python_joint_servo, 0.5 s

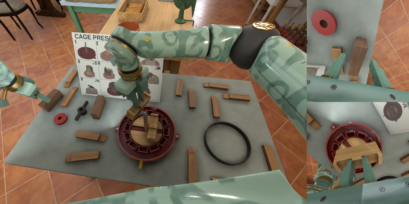R joints 89 9 -93 89 -128 111 -5, 420 4 186, -8 -7 -99, 76 -65 -1, 21. L joints 78 50 -93 54 115 -69 -5, 575 452 76, 19 -9 -98, 43 90 0, 57. Torso joints 386. Base. Camera 122 -10 592, 57 -8 -82, -13 -99 0
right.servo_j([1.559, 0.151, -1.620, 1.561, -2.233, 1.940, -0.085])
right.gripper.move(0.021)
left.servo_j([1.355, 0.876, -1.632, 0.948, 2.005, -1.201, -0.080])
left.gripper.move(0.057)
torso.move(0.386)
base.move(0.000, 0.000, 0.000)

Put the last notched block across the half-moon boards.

right.servo_j([1.551, -0.154, -1.860, 1.300, -2.186, 1.969, -0.468])
right.gripper.move(0.000)
left.servo_j([1.355, 0.879, -1.634, 0.958, 1.996, -1.195, -0.073])
